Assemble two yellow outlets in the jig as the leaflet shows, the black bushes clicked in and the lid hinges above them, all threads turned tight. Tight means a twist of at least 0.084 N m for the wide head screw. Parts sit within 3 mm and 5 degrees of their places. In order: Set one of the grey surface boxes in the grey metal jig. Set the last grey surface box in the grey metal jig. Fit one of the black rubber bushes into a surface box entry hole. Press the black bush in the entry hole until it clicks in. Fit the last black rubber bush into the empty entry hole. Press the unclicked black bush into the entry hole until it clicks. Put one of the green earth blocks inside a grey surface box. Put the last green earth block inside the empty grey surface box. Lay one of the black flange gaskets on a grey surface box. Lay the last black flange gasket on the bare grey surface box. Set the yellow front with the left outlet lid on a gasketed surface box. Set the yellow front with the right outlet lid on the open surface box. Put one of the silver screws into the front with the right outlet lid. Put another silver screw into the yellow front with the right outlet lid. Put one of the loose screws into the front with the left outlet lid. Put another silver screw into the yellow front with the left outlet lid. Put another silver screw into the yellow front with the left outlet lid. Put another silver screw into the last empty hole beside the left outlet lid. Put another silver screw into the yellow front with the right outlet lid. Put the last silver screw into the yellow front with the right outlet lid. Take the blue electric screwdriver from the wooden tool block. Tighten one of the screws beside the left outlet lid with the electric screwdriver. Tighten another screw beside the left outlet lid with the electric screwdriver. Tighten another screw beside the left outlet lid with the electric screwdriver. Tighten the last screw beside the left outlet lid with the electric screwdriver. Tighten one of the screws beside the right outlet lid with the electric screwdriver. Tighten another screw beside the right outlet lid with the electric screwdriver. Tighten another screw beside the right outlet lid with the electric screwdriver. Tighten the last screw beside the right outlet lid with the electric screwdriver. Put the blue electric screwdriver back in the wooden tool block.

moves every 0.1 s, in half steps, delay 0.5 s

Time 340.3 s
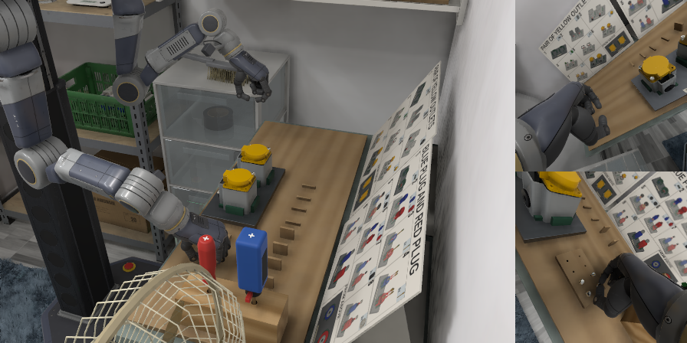C534 R474680437500600500598500519000t518534607i519553608m506543571r490540563l479539557e385640470 L496646556500600500405500532006t518468607i518438608m506456574r490460566l478461559e410640570

R498436501
R498418501
R502410508501498502500
R509410520503494501500
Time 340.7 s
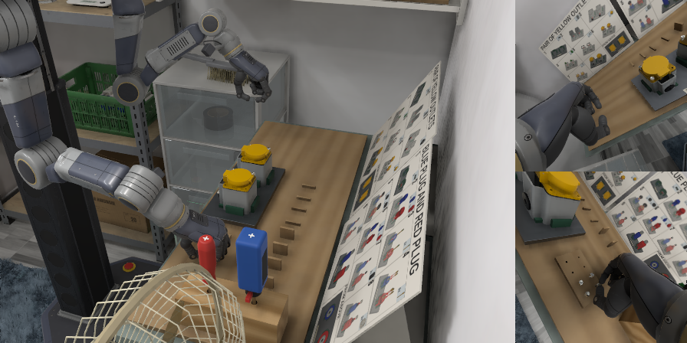C534 R475675437500600500598500519000t518534607i519553608m506543571r490540563l479539557e386640470 L497646556500600500405500532006t518468607i518438608m506456574r490460566l478461559e410640570

R520428542500490500500
R531454566500486500500
R539478582500482500500
R541494588500478500500
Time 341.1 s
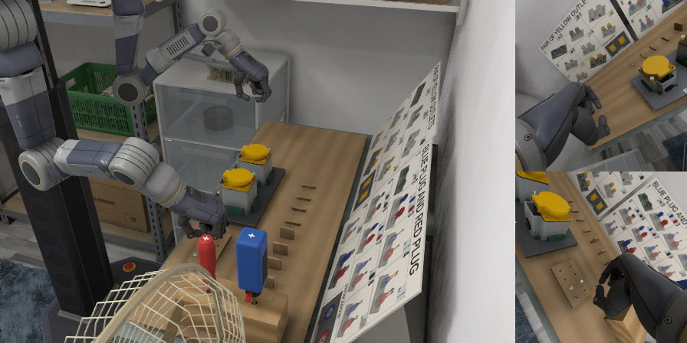C534 R475659438500600500598500520000t518534607i519553608m506543571r490540563l479539557e390640467 L496646556500600500405500532006t518468607i518438608m506456574r490460566l478461559e410640570

R543504587502478499500
R543512587502480499500
R538520580500482500500t500503499
R530530568500484500500
